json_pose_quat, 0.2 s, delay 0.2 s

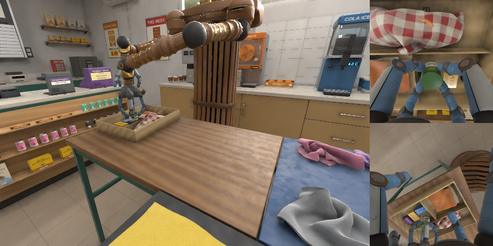R 442 -425 228, 0 0 -100, -27 96 0, 134, tips 0 -77 179, 146 0 157, 0 77 179, -146 0 158. L 610 -201 86, 0 0 -100, 67 74 0, 46, tips 0 34 178, 33 0 178, 0 -32 177, -33 0 178. Base. Camera 1230 616 391, -77 -53 -36, -57 82 -2
{"right": {"position": [0.442, -0.425, 0.228], "rotation": [0.002, -0.135, 0.991, 0.001], "gripper": 0.134, "thumb": [0.000, -0.077, 0.179], "index": [0.146, 0.000, 0.157], "middle": [0.000, 0.077, 0.179], "ring": [-0.146, 0.000, 0.158]}, "left": {"position": [0.610, -0.201, 0.086], "rotation": [0.000, 0.359, 0.933, 0.000], "gripper": 0.046, "thumb": [0.000, 0.034, 0.178], "index": [0.033, 0.000, 0.178], "middle": [0.000, -0.032, 0.177], "ring": [-0.033, 0.000, 0.178]}, "base": [0.000, 0.000, 0.000]}

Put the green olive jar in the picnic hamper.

{"right": {"gripper": 0.135, "thumb": [0.000, -0.078, 0.179]}, "left": {"position": [0.609, -0.201, 0.063], "rotation": [0.000, 0.355, 0.935, 0.000], "gripper": 0.031, "thumb": [0.000, 0.030, 0.177], "index": [0.028, 0.002, 0.176], "middle": [0.000, -0.028, 0.175], "ring": [-0.028, 0.000, 0.176]}}
